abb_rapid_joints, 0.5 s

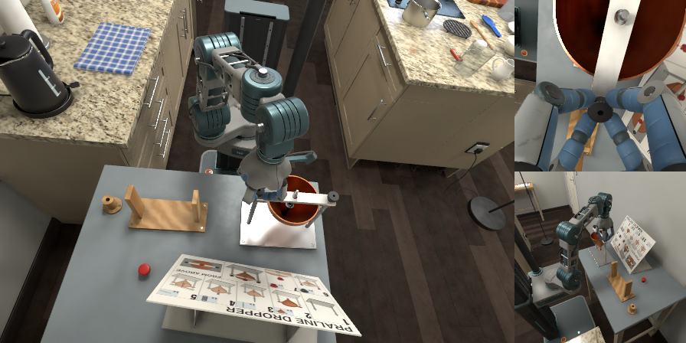R joints 53 -79 7 74 -2 98 60, 472 19 247, 0 0 -100, 84 -55 0, 21, tips 0 -21 158, 22 0 157, 0 19 157, -18 0 157. Torso joints 545. Base. Camera 778 -69 846, -51 12 -85, 0 99 14
MoveAbsJ [53.0,-78.7,7.5,74.3,-1.5,98.5,60.4], vmax, fine, tool0;
g_MoveTo 21.5;
Set_thumb [0.0,-21.3,157.8];
Set_index [22.1,0.0,156.7];
Set_middle [0.0,19.2,157.3];
Set_ring [-18.5,0.0,157.4];
Set_torso [544.6];
Set_base [0.0,0.0,0.0];

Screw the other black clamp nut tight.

MoveAbsJ [53.0,-78.7,7.4,74.3,-1.3,98.4,60.6], vmax, fine, tool0;
g_MoveTo 43.1;
Set_thumb [0.0,-31.0,157.6];
Set_index [30.0,0.0,157.8];
Set_middle [0.0,30.2,157.2];
Set_ring [-30.6,0.0,157.3];
Set_base [0.2,0.0,0.0];
